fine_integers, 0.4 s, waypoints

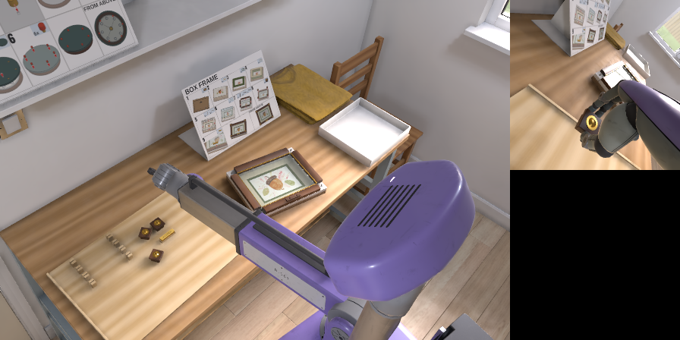R 761 32 102, 0 0 -100, 23 -97 0, 33, tips 15 21 122, 24 69 123, 7 69 124, -8 29 69, -16 30 60. Base. Camera -173 553 1390, 52 -44 -73, -60 -80 6
76091,3243,10191,-31166,-3612,-8,3283,1544,2147,12210,2437,6947,12315,694,6915,12355,-805,2883,6868,-1629,3018,5950,0,0,0

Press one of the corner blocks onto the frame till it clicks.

70830,-5231,10252,-31376,-1537,-25,1790,1688,3999,11679,2308,6011,12150,627,5758,11991,-803,2870,6428,-1638,3119,5716,2,-4,-1
